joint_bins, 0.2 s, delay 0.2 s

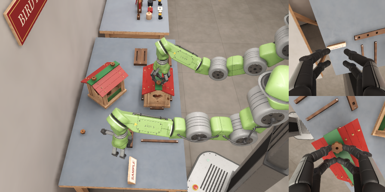R joints -17 34 14 63 122 145 135, 601 -41 230, 0 0 -100, 100 7 0, 21, tips 18 -17 147, 18 19 146, -18 6 143, -18 -7 142. L joints 30 11 69 23 46 -129 120, 527 451 251, 0 0 -100, 24 -97 0, 34, tips 18 25 146, 18 -25 147, -18 -25 147, -18 25 147. Torso joints 844. Base. Camera 199 816 1254, 32 -54 -78, -85 -53 1

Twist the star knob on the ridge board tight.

127 127 127 132 125 132 154 11 128 128 128 128 128 128 128 128 128 128 128 128 128 128 128 128 128 128 128 70 128 128 128 128 128 128 128 128 128 128 128 128 128 128 128 128
